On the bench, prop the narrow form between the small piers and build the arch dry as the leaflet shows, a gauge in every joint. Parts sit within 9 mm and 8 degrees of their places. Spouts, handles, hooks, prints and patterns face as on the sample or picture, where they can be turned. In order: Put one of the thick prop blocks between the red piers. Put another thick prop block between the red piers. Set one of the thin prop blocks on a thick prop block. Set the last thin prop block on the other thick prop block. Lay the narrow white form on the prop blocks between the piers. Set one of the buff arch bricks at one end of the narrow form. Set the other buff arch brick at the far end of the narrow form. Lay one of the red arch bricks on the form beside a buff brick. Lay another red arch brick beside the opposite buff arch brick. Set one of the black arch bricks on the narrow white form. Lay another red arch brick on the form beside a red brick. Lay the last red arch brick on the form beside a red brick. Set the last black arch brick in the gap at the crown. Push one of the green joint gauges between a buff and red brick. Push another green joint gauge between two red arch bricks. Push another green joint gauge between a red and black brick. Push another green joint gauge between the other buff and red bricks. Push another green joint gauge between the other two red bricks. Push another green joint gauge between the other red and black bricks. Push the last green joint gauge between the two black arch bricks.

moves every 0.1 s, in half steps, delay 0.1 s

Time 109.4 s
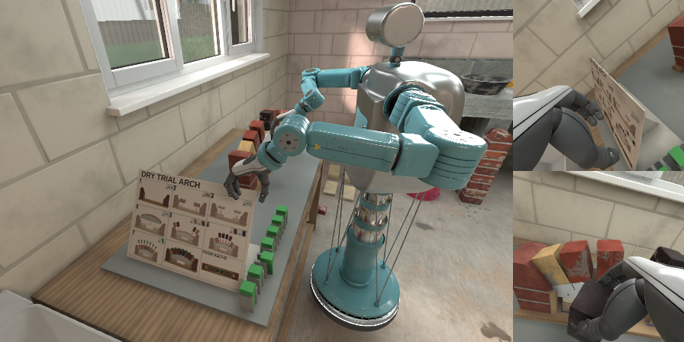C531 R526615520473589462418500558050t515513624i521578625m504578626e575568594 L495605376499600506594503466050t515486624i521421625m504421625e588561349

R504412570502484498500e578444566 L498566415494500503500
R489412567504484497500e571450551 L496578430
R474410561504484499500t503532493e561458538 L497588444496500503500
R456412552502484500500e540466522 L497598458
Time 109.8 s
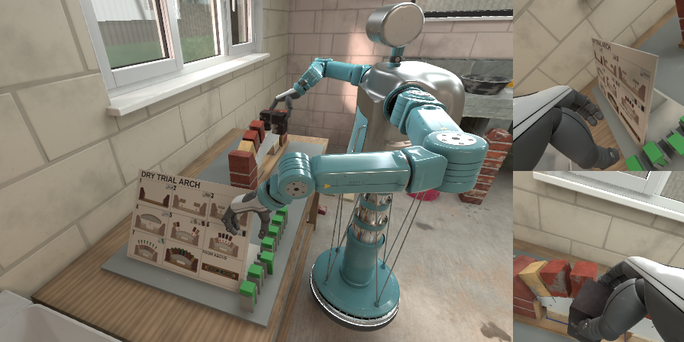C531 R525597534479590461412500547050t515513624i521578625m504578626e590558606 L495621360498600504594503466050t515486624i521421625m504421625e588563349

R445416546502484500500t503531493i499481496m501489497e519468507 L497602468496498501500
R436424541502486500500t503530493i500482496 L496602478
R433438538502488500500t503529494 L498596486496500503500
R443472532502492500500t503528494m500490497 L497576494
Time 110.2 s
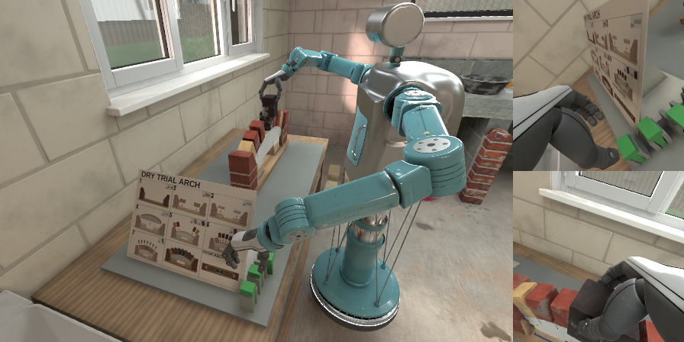C531 R512581543484590460407500537050t515513624i521578625m504578626e592552606 L494643355497600502594503466050t515486624i521421625m504421625e582567351

R458510525502494500500i499483497 L498552498
R479552518 L500526500
R494576511
R501572508
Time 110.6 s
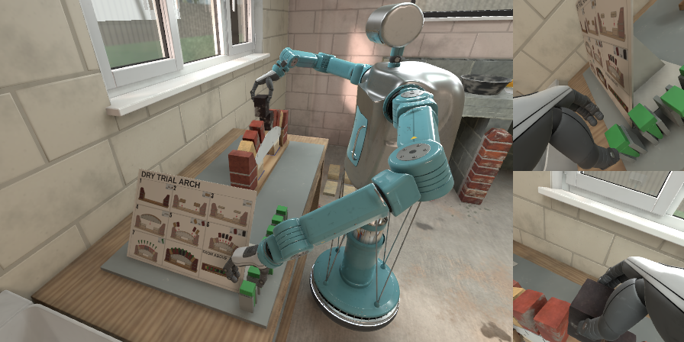C531 R506590547486591461406501535050t515513624i521578625m504578625e591557606 L493650355497600501594504466050t515486624i521421625m504421625e580570352

R503548504e507514505
R502524502
hold
R502498500502498500500t503529494i500482497
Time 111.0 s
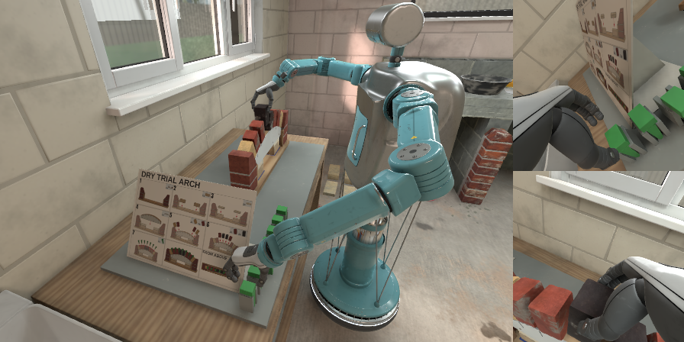C531 R506597548486591461406500535050t515513624i521578625m504578625e592559607 L493650355497600501594504466050t515486624i521421625m504421625e580569352

R500496500
R500498500500500500500
R500500500 L500502500
R498516500 L499516504497500496500
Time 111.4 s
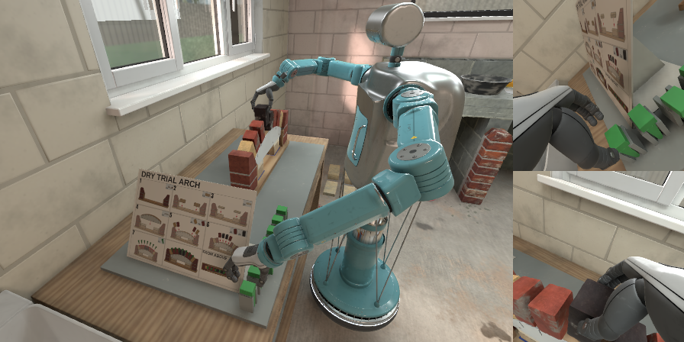C531 R506597548486591461406500534050t515513624i521578626m504578625e592559607 L493650355497600501594504466050t515486624i521421625m504421625e579569352

R498534500502500498500 L497532505497498494500t500497500i500503500m500503500
R498546502 L496542503497498496500t500491500i500508500m500508500
R500546502 L498540500t500495500i500506500m500505500
R503536504 L500526500t500490498i500506499m500503499
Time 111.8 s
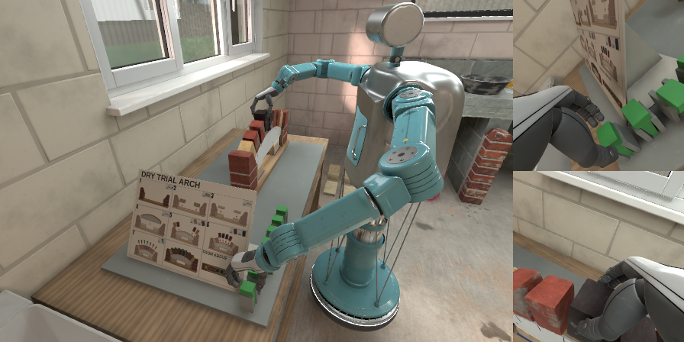C531 R506607548487591461406501534050t515513624i521578626m504578625e591563606 L493658355499600500594501467039t515480624i521427625m504427625e576573355

R502524502t502522497i500487498m500492499 Lt500499500i500501500m500502500
Rt500507500i500495500m500497500 Lt500497500i500504500m500505500
R500500500t500499500i500501500m500501500 Lt500503501i500498501m500504501
Rt500499500i500502500m500502500 Lt500500501i500500501m500502500
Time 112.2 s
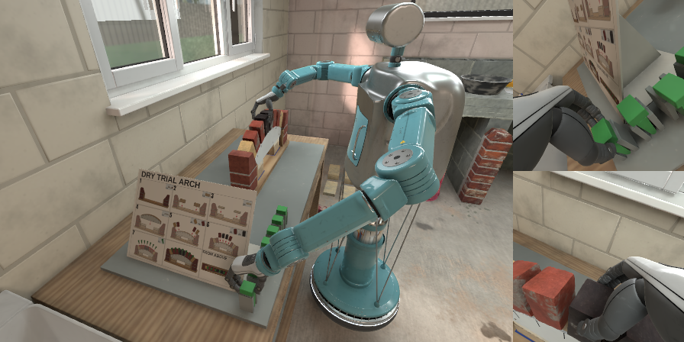C531 R506610548487591461406501534052t515511625i521578626m504579626e591564607 L493659356499600500594501467035t515479624i521429625m504429626e575573355

Rt500499500i500503500m500503500 Lt501484496i500509498m500504498
Rt500499500i500503500m500503500 Lt503469490i499519494m500508496
R500496500t500496500i500505500m500505500 L500496500t503465487i499521493m500510496e498490500
R500480498t500492499i500509500m500509500 L500480500t503470490i499519494
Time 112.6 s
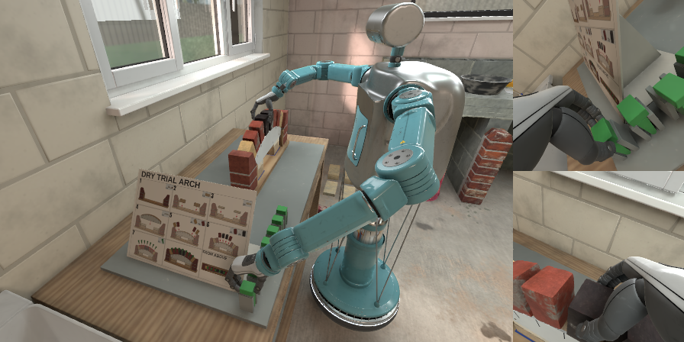C531 R506609548487591462406501534058t515509625i521582626m504582626e591564607 L493659356499600500594501467030t515475624i521430625m504430625e575573355

R499460496t500502500i500497500m500496500 L500460500i500520494m500512497
R499432496t500511500i500491500m500493500e495468497 L502432500t502472491i500519495m500511497
R499414494m500488499e495462497 L498410502t502474491i499517495m500510497
R499424496t500511500i500496500m500494500e493464493 L491414510t502477493i499515496m501509497
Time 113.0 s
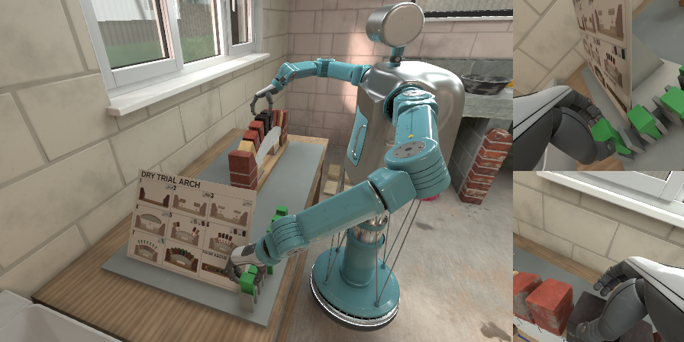C531 R506596547487591461406501534049t515514625i521577626m504578626e591558606 L493645356499600499594501467030t515475624i521431625m504430625e580567352

R499448496t500503500i500496500m500496500 L483434521t501479494i499513497m501508498
R498472498t500503500m500498500 L463462543t501481495i500512497m501507498
Ri500496499 L449486559t501482495i500511497
Rt500508499i500494499m500496499 L450498555t501484496m500507498
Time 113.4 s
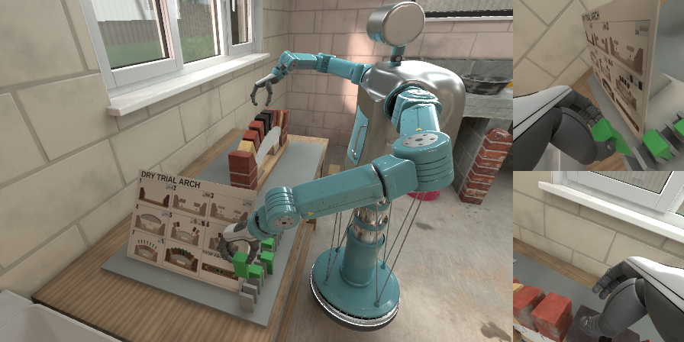C531 R506589547487591462406501534040t515519625i521574626m504574625e590555605 L486636364499600499594500467031t515476624i521430625m505430625e576564354

Rt500501500i500500499m500499500 L464500539i499510498m500506498
Ri500502500 L483500519t501483496
Rm500502500 L495498507t501482495i499511497m500507498
hold
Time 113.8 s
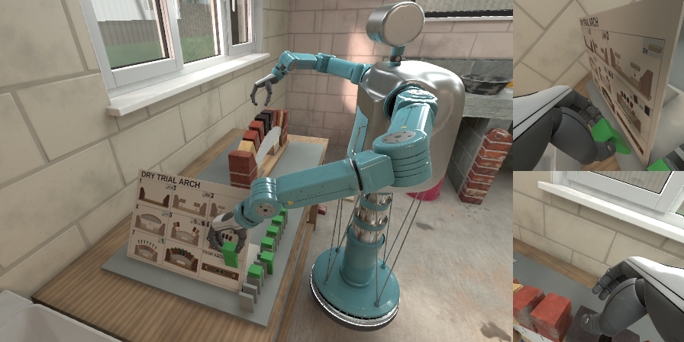C531 R506589547487591462406501534038t515520625i521573625m504573625e590555605 L481636369499600499594500467031t515476624i521430625m504430625e571564356

Rm500501500 L500500500
L500498500t501481495i500512497
L500482500t501480495
L500458500502500500500i500513497m500508498
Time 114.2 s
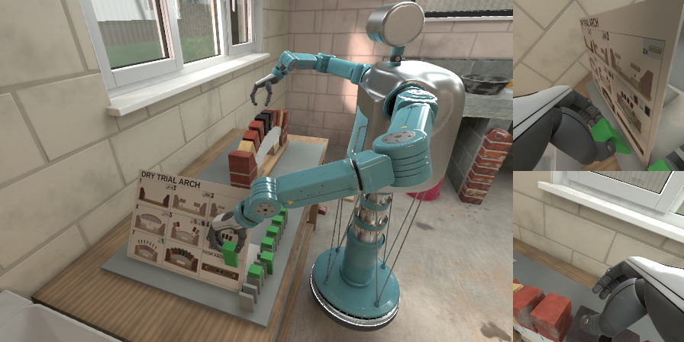C531 R506589547487591462406501534039t515520625i521574625m504574625e590555605 L481634369499600499594501467031t515476624i521430625m504430625e572564356

L501430504504500499500
L499408508504502497500
L500396514506502497500i499512497
L500392524508500497500
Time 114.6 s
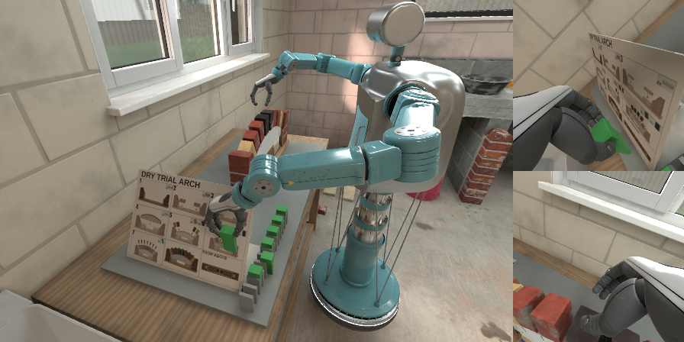C531 R506589547487591461406501534039t515520625i521574625m504574625e590555605 L481616371500600503594501466031t515476624i521431625m504430626e574560355

Re500500502 L500396536508500497500t501481495i499511497m500507497e498470502
L500402549508500497500t501482495e495468507
L503412564508500497500e491474508
L503426579510500496500t501481495e488478510
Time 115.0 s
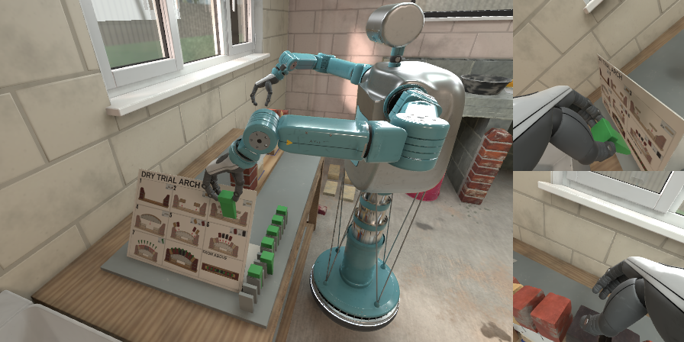C531 R506589547487591462406501534039t515520625i521574625m504574625e590555605 L482595381502600508594501466031t515476624i521431625m504430625e573554356

L502450593510502496500t501480494i500512497e482476515
R500500500 L501468603510502498500t501479494
L502484609510500496500
L502490609510500496500
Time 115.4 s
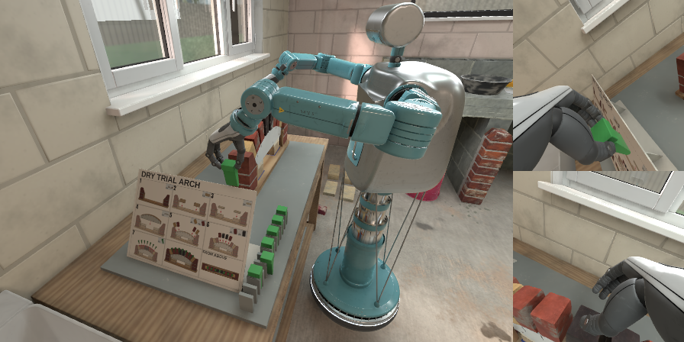C531 R506589547487591462406501534039t515520625i521574625m504574625e590555605 L482587403505599515594501466031t515476624i521431625m504430625e568550359

L502496609512500498500
L503496611512500498500
L503496611511502496500e463480535
L502496609510502496500e462478539
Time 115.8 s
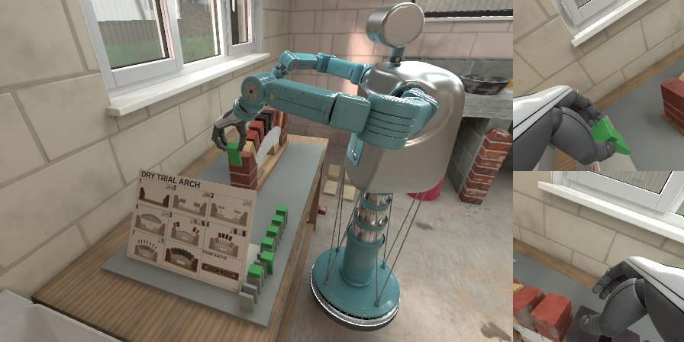C531 R506589547487591462406501534039t515520625i521574625m504574625e590555605 L483586427507597522594501466031t515476624i521431625m504430625e561547365

L502494609510500498500e462484541
L504496609510500498500e459484547
L502496609510500496500e460486551
L503494611510500496500e461482557
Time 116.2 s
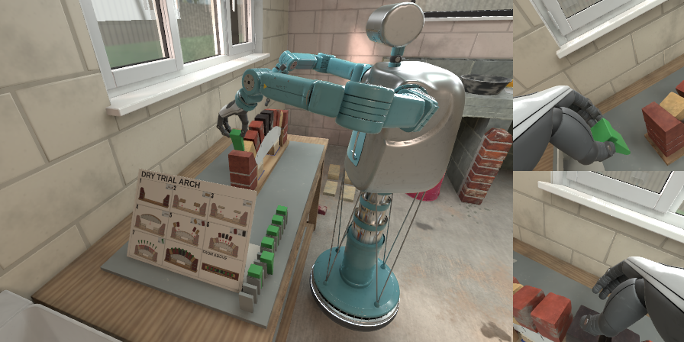C531 R506589547487591462406501534039t515520625i521574625m504574625e590555605 L484585451509595529594501465031t515476624i521431625m504430625e553543376

L505498611510502498500e462484561
L504500609510502498500
L504508609508500499500
L506516607508500499500
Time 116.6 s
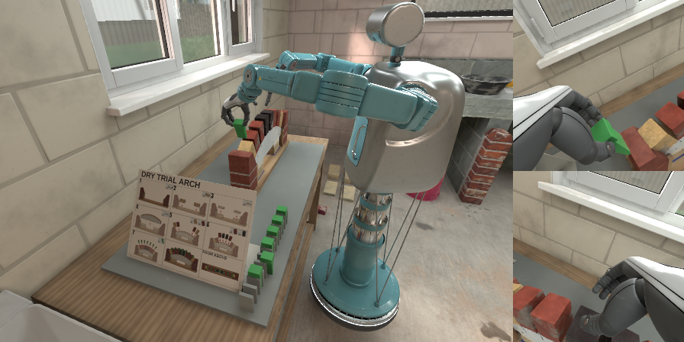C531 R506589547487591462406501534039t515520625i521574625m504574625e590555605 L485585475511593534594501465031t515476624i521431625m504430625e544541390

L507530600506500499500e473500567
L509544588506500499500
L508544561
L508538535502500500500
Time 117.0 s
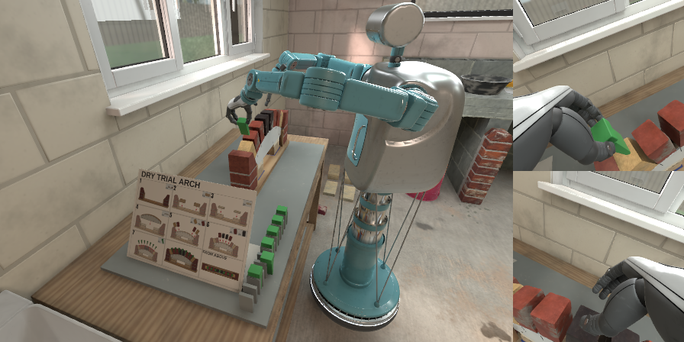C531 R506589547487591462406501534039t515520625i521574625m504574625e590555605 L487593494512592538594502465031t515476624i521431625m504430625e539543403

L504522513
hold
hold
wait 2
L500508502
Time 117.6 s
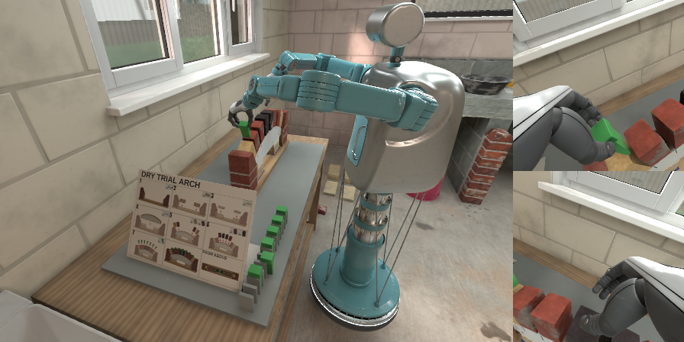C531 R506589547487591462406501534039t515520625i521574625m504574625e590555605 L487596496512592538594502465031t515476624i521431625m504430625e538544404

L501518506498498498500
L504530513
L505536519
L505536519
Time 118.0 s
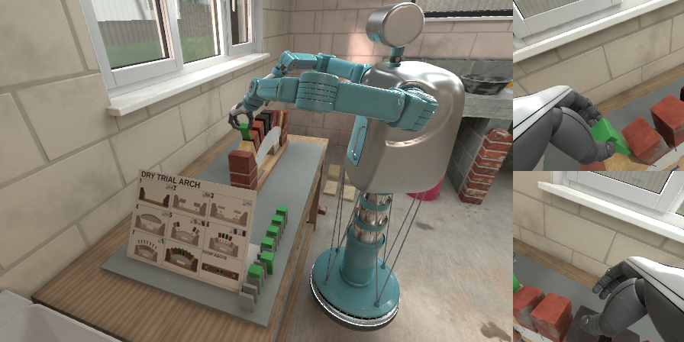C531 R506589547487591462406501534039t515520625i521574625m504574625e590555605 L488601498513592537594501466031t515476624i521431625m504430625e537546407

L505532515
L506526513
L507526515e496506515
L507526515e496506515
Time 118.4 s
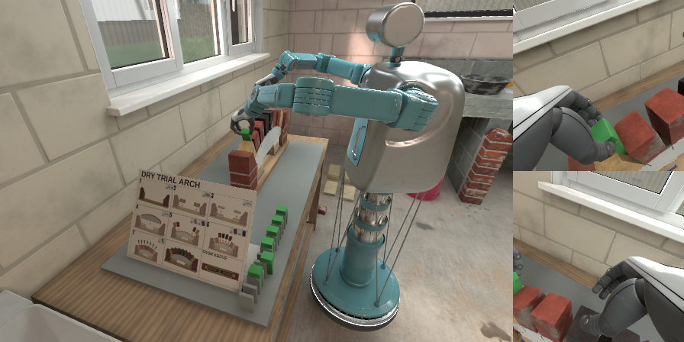C531 R506589547487591462406501534039t515520625i521574625m504574625e590555605 L489607501513592537594501466031t515476624i521431625m504430625e536548410

L504524513e496506515
L506526513e496512513
L504524511t501484496i500509498m500506499
L503512506t500495499i500503500m500502500
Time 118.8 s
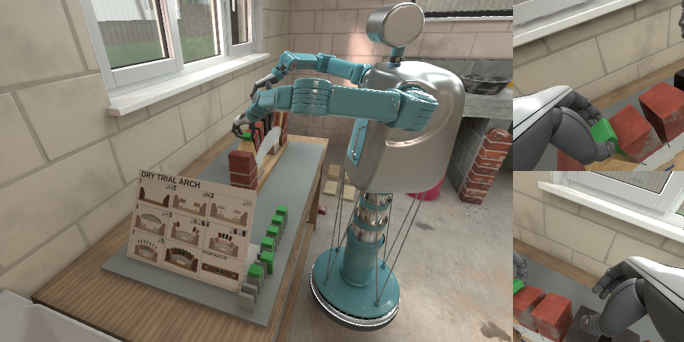C531 R506589547487591462406501534039t515520625i521574625m504574625e590555605 L490612503513592537594501466031t515476624i521431625m504430625e536550412

L502502502t500501500i500499500m500499500
L500498502t500501500i500499500m500499500
L500496502t500502500i500498500m500498500
L499482494t501502500i500497500m500498500
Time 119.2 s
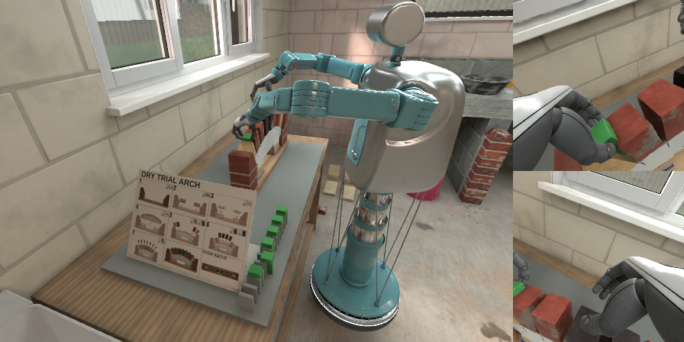C531 R506589547487591462406501534039t515520625i521574625m504574625e590555605 L490613503513592537594501466035t514478624i521429625m504429625e536550412

L495460485t501506500i500494500m500494500
L490432477t501507500i500493500m500493500
L490408477
L493394483e515452483
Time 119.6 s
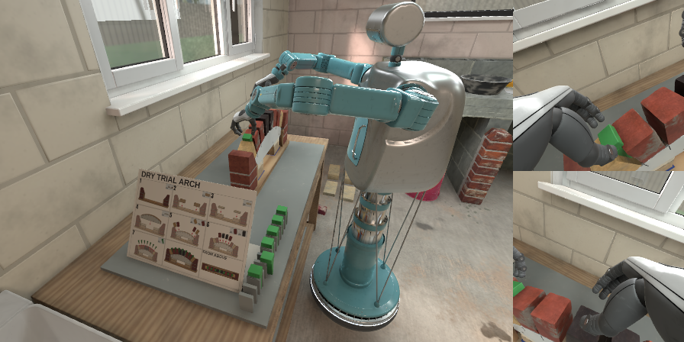C531 R506589547487591461406501534039t515520625i521574625m504574625e590555605 L489602500513592537594501466046t515484624i521423625m504422625e537545408

L496390490e515448495
L499390494
L499396496
L499420496
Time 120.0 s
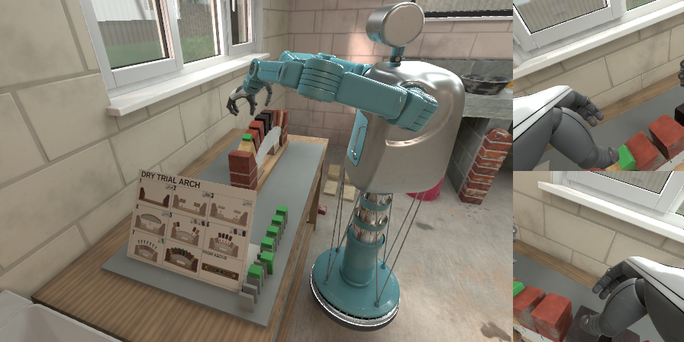C531 R506589547487591461406501534039t515520625i521574625m504574625e590555605 L488578498513592537594501466050t515485624i521421625m504421625e541535407

L498446498
L498472500
L500492500
hold
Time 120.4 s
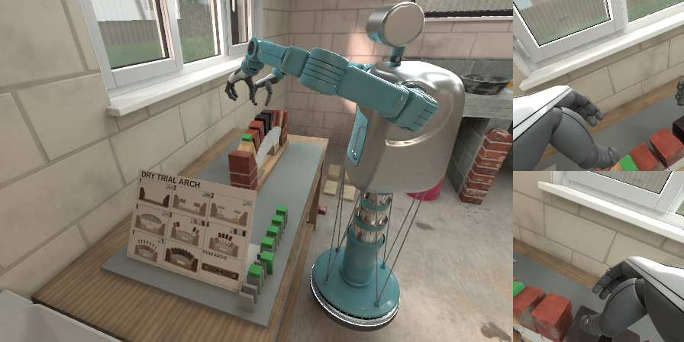C531 R506589547487591461406501534039t515520625i521574625m504574625e590555605 L488568498513592537594501466050t515485624i521421625m504421625e541533408

hold
hold
B501506502
B502516506
B503528511
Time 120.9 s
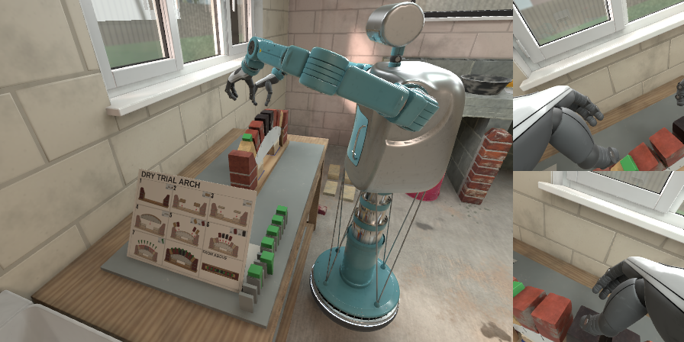C531 R505589545487591461406501534039t515520625i521574625m504574625e588555602 L488568496512592537594501466050t515485624i521421625m504421625e541533404

B503539515
B504548518
B505555520
B506560522
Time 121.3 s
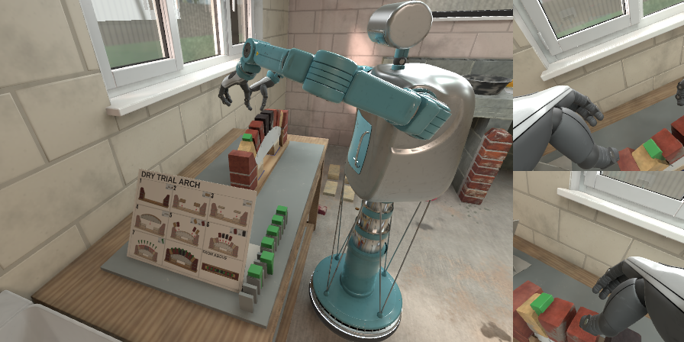C531 R498589520489591461404501529039t515520625i521574625m504574625e577555580 L483568470511592538596501471050t515485624i521421625m504421625e540533379

B505562524
B505563524
B505562523
B505558522
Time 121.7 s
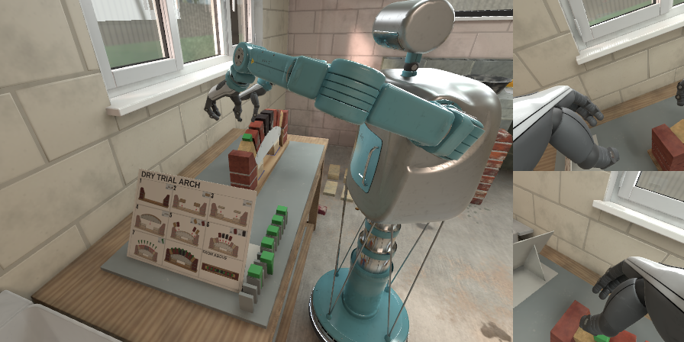C531 R489589483492591460402501522039t515520625i521574625m504574625e563555548 L477568432508592539598501478050t515485624i521421625m504421625e542533345

B505552520
B504545518
B503536514
B502526510
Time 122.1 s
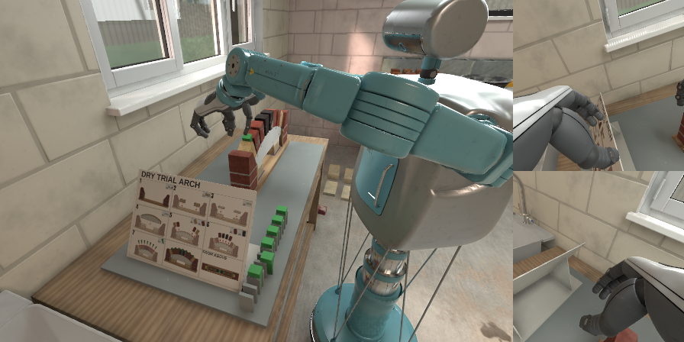C531 R483589452494591460401501516039t515520625i521574625m504574625e555555523 L475569400506592539599501484050t515485624i521421625m504421625e545533320

B502515505
hold
hold
hold
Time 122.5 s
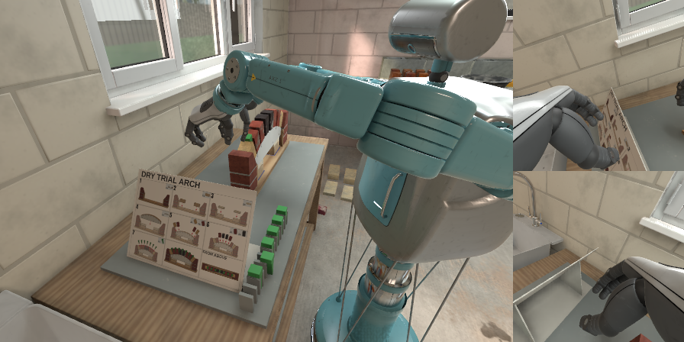C531 R482589444495591460401501515039t515520625i521574625m504574625e553555519 L475569393505592539599501485050t515485624i521421625m504421625e545533316

hold
hold
hold
hold
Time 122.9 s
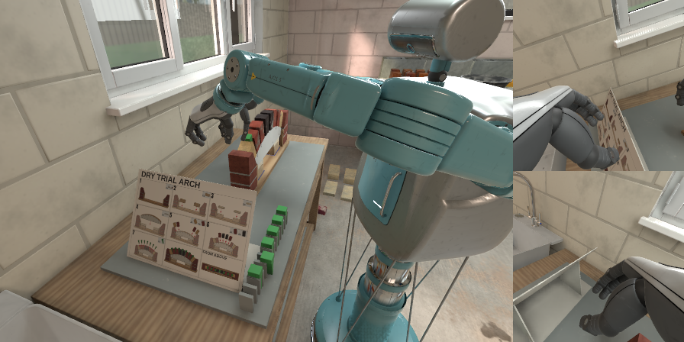C531 R482589445495591460401501515039t515520625i521574625m504574625e553555519 L475568393505592539599501485050t515485624i521421625m504421625e545533316

hold
hold
R502484498502498500500
R505468493502494500500
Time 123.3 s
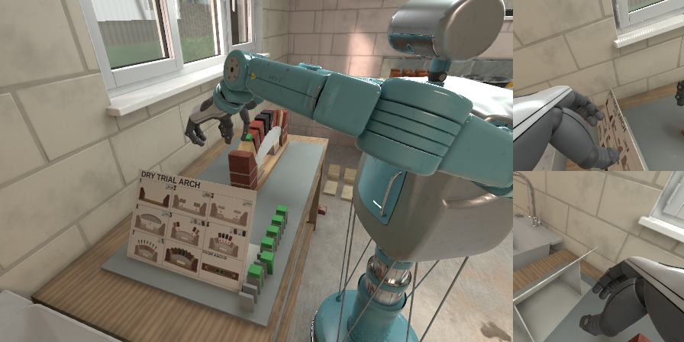C531 R483589445495591460401501515039t515520625i521574625m504574625e553555519 L475568393505592539599501485050t515485624i521421625m504421625e545533316

R516462475504488499500
R529468457508484499500
R542490436510480500500
R550514423512474500500
